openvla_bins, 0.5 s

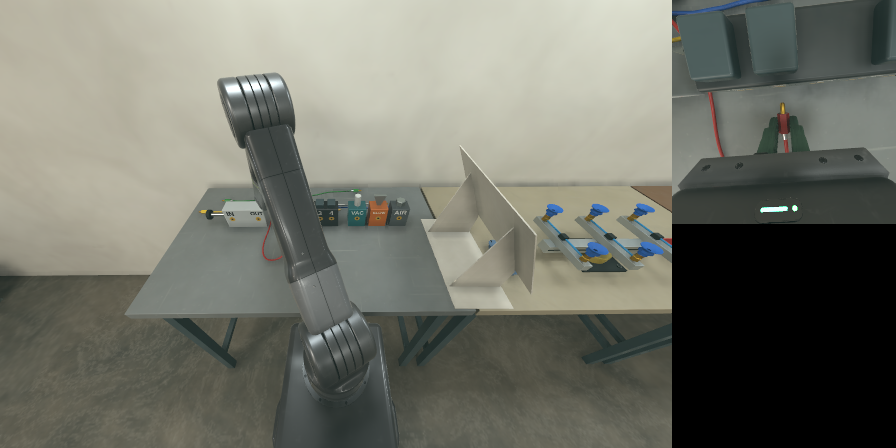R -163 10 911, 0 55 83, 100 0 0, 16. Base. Head 0 45. Camera 707, 0 -71 -71

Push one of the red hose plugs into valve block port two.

128 116 140 128 127 127 0 128 128 128 128 128
